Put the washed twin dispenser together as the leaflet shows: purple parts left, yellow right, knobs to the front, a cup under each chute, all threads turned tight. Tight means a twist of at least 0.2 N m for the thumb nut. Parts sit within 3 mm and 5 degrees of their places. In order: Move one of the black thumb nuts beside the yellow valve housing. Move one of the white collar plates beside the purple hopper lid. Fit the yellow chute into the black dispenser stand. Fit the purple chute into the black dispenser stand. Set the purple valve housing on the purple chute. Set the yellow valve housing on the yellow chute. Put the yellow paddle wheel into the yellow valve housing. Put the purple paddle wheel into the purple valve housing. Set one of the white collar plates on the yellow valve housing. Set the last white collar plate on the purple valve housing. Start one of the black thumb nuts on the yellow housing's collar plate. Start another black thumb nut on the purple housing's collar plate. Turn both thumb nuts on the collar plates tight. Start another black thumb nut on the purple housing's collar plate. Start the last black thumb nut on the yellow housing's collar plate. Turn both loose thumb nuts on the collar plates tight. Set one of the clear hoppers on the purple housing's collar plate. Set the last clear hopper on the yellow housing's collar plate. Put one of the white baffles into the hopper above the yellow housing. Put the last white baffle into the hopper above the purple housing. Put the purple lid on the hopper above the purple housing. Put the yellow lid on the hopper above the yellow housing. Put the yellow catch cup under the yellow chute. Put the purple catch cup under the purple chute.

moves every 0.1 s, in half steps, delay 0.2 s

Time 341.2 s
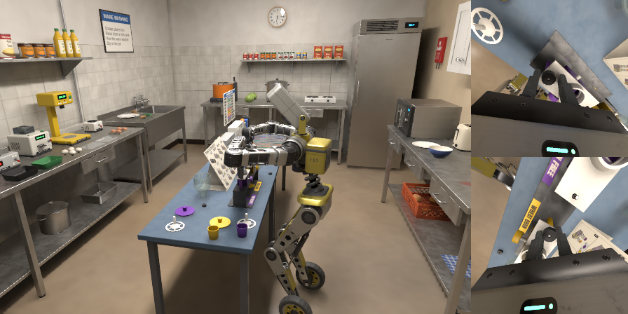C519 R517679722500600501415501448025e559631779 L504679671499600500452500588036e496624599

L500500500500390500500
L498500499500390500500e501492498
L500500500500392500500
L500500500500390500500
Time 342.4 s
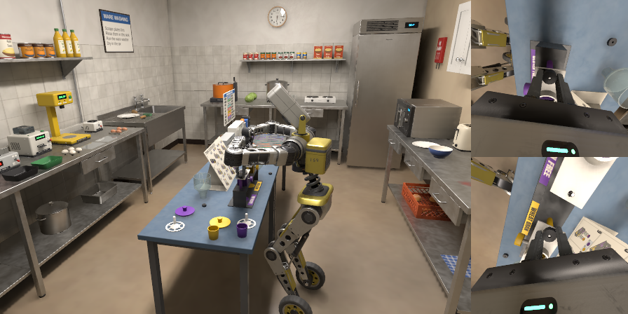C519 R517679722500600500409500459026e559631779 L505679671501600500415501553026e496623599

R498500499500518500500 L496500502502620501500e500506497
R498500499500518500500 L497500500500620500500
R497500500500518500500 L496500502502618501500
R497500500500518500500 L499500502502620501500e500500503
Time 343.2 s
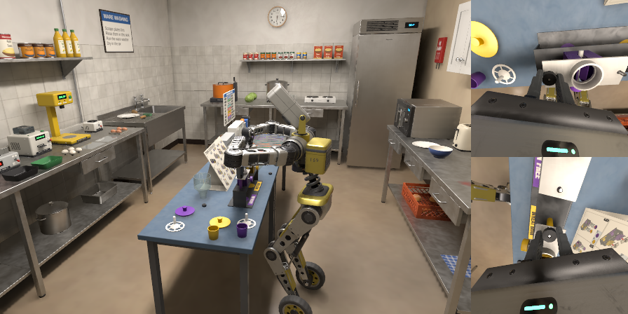C519 R517679722500600500402500481026e559631779 L504679671500600500557500582026e496625599

hold
hold
R497500500500502500510 L500500500500502500510
hold
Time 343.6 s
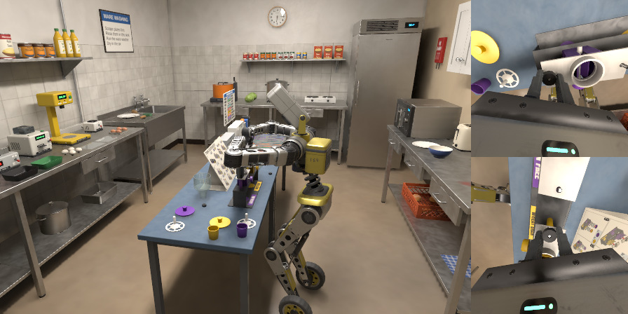C519 R517679722500600500402500481026e559631779 L504679671500600500559500581025e496625599

hold
hold
hold
hold
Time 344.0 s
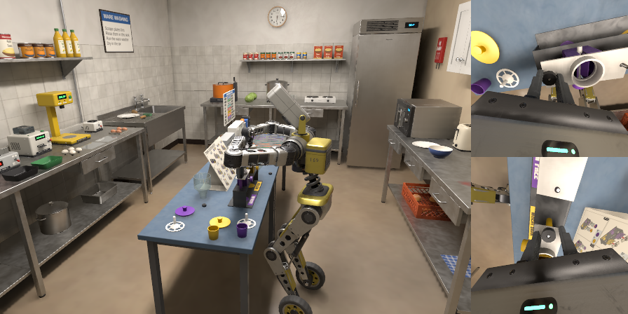C519 R516679722500600500402500482036e559631779 L504679671500600500559500581027e496625599

R502496501 L500498500
R503480500 L500484500
R504464501500498500500 L498468499500498500500
R522460505500496500500 L491464498500488500500
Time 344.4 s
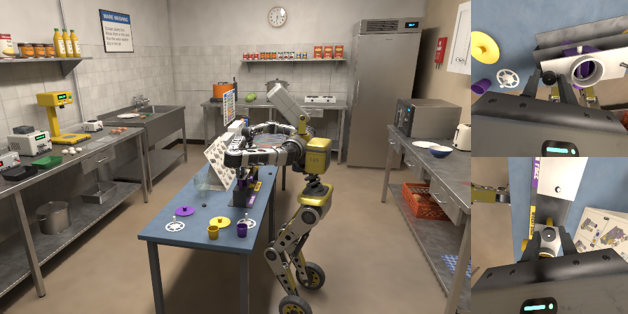C519 R517677722500600500402500482036e559630779 L504677671500600500560500580035e496624599

R547466512500492500500 L477468500500476500500
R576484530500488500500e551488545 L454486500500460500500
R597506549500484500514 L434508499500448500514
R600526564500480500500 L424528496498440499500e500508497
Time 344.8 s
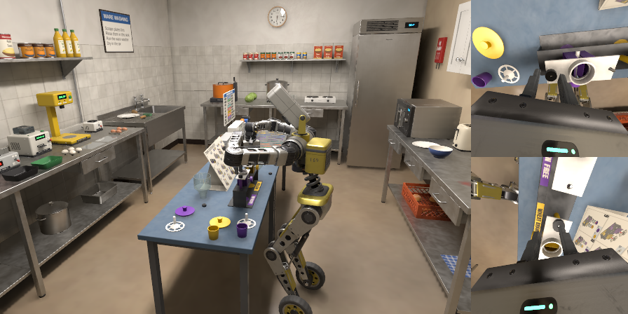C519 R527670725500600500403500476036e565626785 L499671671500600500544500590035e496623599

R592538573501478498500 L423538495500436500500e499508502
R581548582501476498500 L424546496500434500500e496514505
R570556589501474498500 L427550496500434500500e495518506
R561560594500476497500 L430554495499436502500e493518512
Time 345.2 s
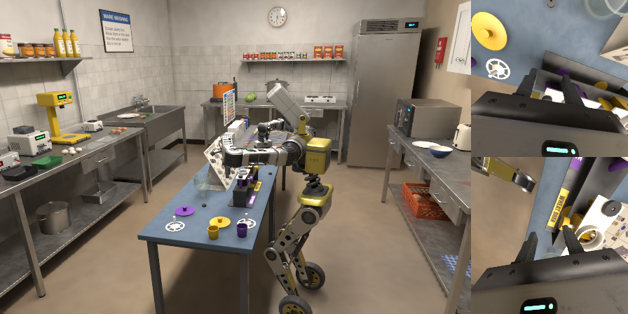C519 R547678741499600500408499461050e589631799 L482679670501600500498500600049e496625599

R551562597500476497500 L431556497499436502500
R539566599500476500500 L433560498502438501500
R529568602502476501500 L434564496502438501500
R523568603502476501500 L434568496499440502500
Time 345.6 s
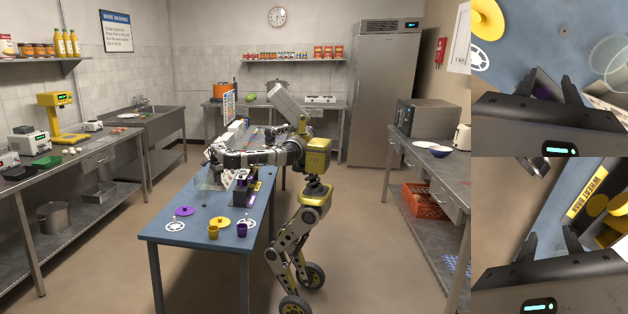C519 R558692762500600500417500445050e617636803 L467691669501600500451500587049e494630602

R516568602500478500500 L437570496499444502500
R508564593501482498500 L444566496500454500500
R502556578503484500500 L456560498502464501500
R499544556502488501500 L470548499500474503500e495516522
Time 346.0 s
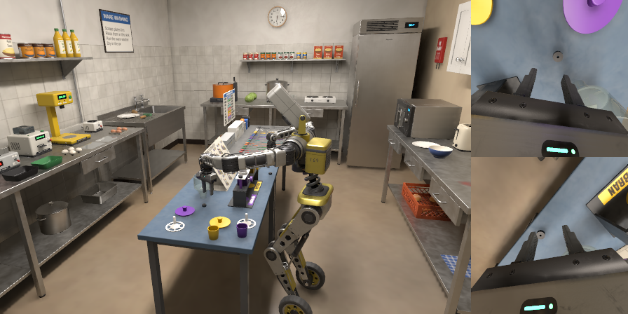C519 R561707784500600500427500432050e630638801 L453706668501600500420501559049e492637609

R498530534 L486534499499484502500
R498514516502496501500 L494518501
R499504504 L498506499502498501500
R500500500500500500500 L500500500
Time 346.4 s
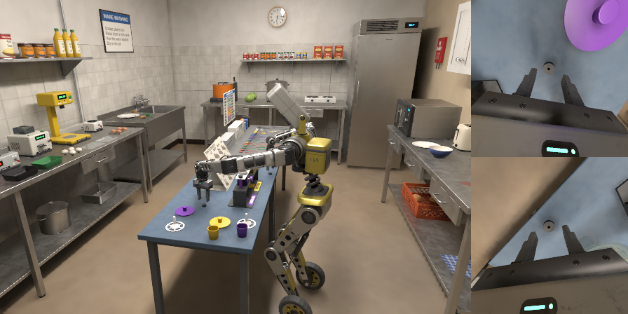C519 R561714792500600501431500427050e630639801 L449714667500600500412500548049e491640613

hold
hold
hold
hold
R501518496 L503518500498500499500
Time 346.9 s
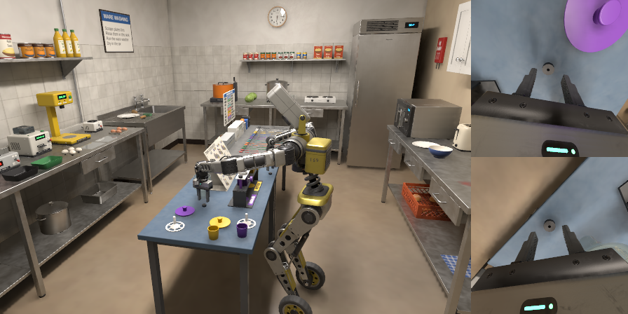C519 R561714792500600500431500428050e630639801 L449714667500600500412500548049e491640612

R502536494 L504534498
R502544497 L502540497
R500538500 L501536498
R500522500 L500522500
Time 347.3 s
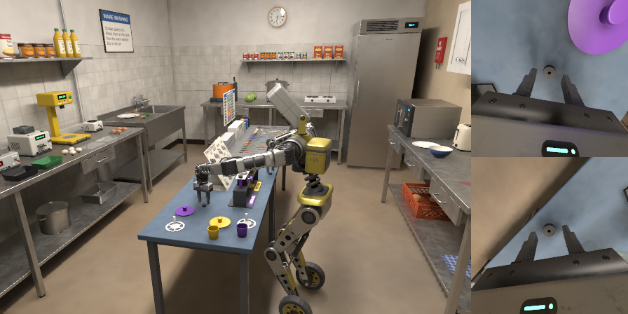C519 R561720792500600500431500428050e629640801 L449720667501600500412501548049e491642613

hold
hold
R500500500500500500460 L500500500500500500460
R500500500500500500460 L500500500500500500460
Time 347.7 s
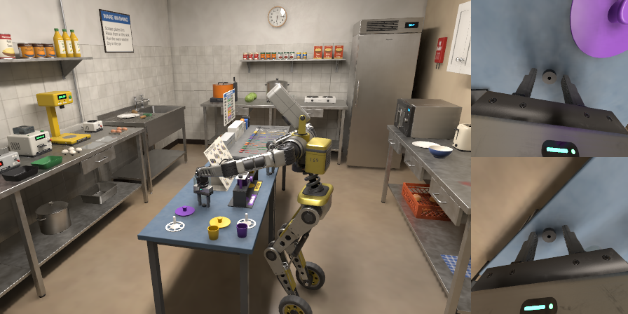C519 R562723792500600500431500428050e628641801 L449723667500600500412501548049e491644614

R500500500500500500460 L500500500500500500468
R500500500500500500490
R500500500500500500490
R500500500500500500490
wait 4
R500484500500498500500 L500480500500498500500
R500470500500496500500 L503458500500494500500
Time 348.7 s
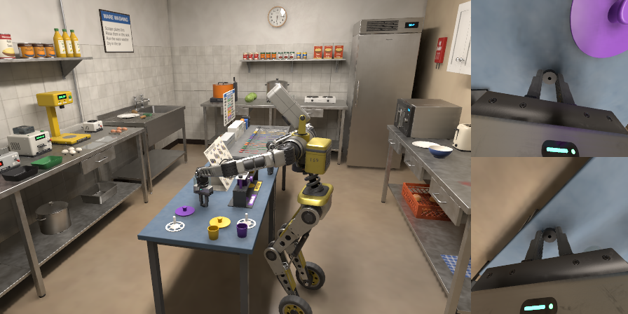C519 R561723792500600500431500428025e628641801 L449723667500600500412501548025e492644614

R501462493500484500500 L510436500500482500500
R498458483498470499500 L517420501500468500500e503460474
R496448473498452499500e502484501 L529412502501456498500e501454473
R493442467500438500500 L541414507500446497500
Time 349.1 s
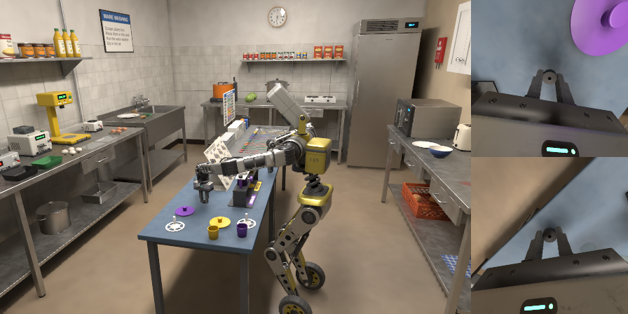C519 R561716790500600500438500422025e630639801 L451712667500600500408500539025e492638610

R490442464500428500500 L550420511498440499500
R490448464498424499500 L554428515498438499500
R489452466500422500500 L558434518501434498500
R486454466499420502500 L559438522501432498500
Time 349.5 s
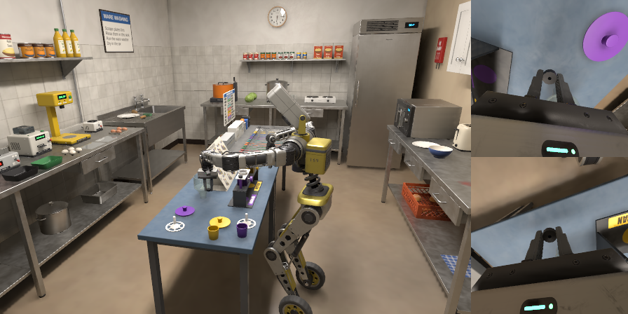C519 R560704783500600500482500402025e628637802 L460694669500600500400500498025e493630605

R485456468500418500500 L561444526498432499500e501470506
R484458469500418500500 L562448531498432499500
R482460471498418499500 L564452535500432500500
R481462472498418499500e468486505 L565456537501432498500
